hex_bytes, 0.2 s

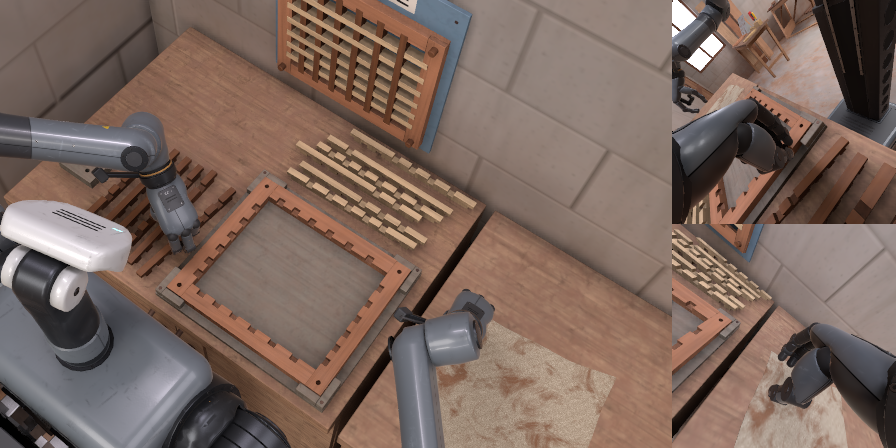R 295 1276 511, 0 100 0, 57 0 82, 40, tips 17 18 123, 26 75 125, 6 75 125, -13 40 66. L -210 1307 682, 0 100 0, -56 0 83, 2, tips 17 -39 122, 24 -58 124, 6 -58 125, -14 -43 56. Base. Camera 2264, 6 87 49, 100 -7 0

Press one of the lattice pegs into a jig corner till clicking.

80080080080080080094D8008008008008008008008008008008008007855B87F87EF81879FFFF8007DA7E680080C7F4800800800800800800800800800
